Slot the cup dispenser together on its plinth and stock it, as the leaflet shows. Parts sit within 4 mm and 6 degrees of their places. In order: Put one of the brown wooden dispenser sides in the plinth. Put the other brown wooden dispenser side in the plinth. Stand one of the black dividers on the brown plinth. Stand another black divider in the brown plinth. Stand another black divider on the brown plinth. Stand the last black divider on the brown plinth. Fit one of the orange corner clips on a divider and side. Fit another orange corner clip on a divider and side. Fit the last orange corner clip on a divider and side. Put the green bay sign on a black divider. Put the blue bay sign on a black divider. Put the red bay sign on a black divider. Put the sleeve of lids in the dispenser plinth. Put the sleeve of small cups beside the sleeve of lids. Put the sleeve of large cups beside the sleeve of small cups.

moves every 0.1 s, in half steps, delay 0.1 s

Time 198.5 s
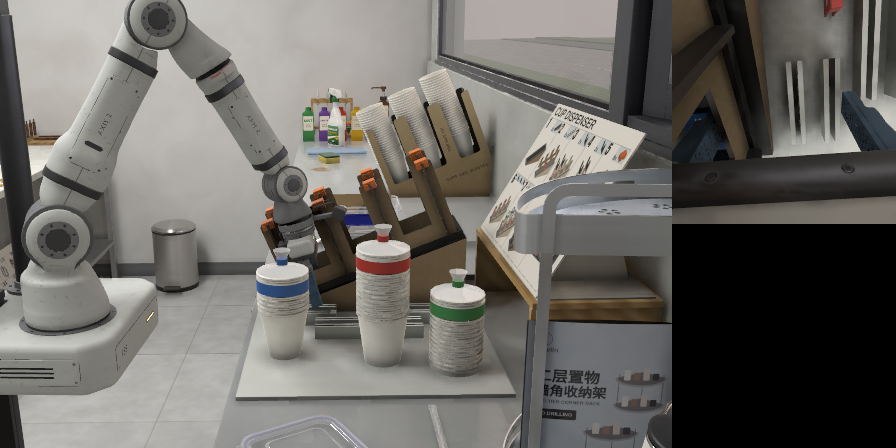C516 R489634594525597502500502400096e423500577

hold
hold
R500498500
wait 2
R500500502
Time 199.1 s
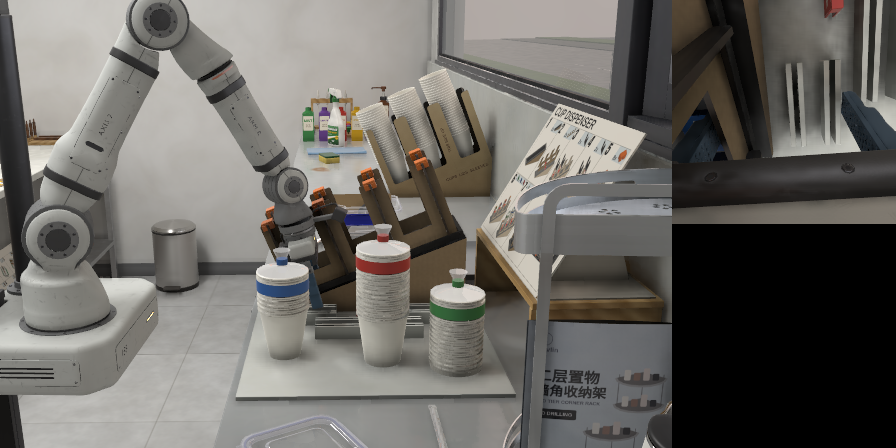C516 R489634594525597502500502400096e423500577

R501500504502500500500
R499502506
R499502506502500500500
R500502508
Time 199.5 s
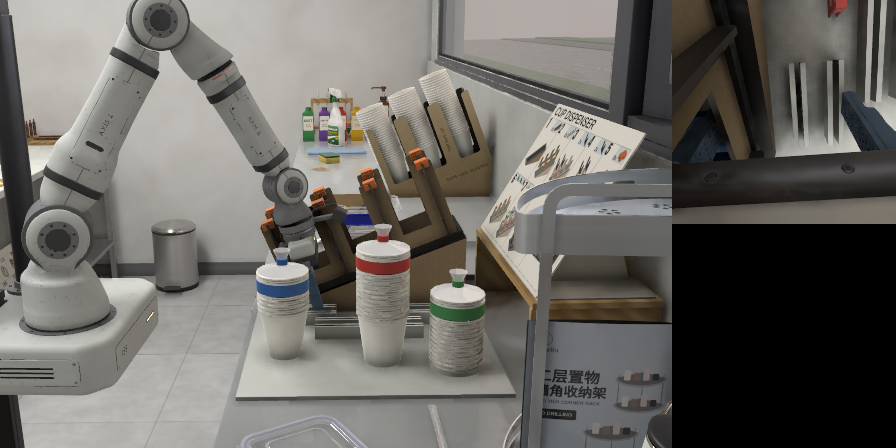C516 R489634595525597503500503400096e424501577

R501500506
hold
hold
hold
R498494498
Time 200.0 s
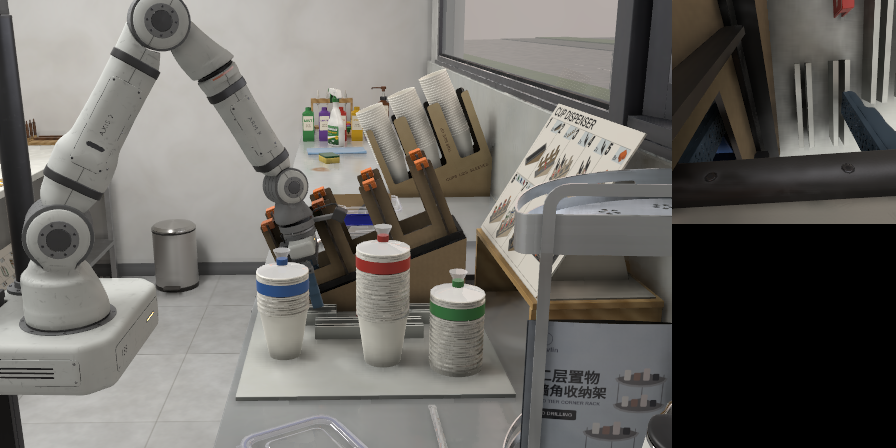C516 R489634596525597503500503400096e424501577

R497484495502500498500
R494468493498500492500
R493454495497500488500
R494446499495502487500
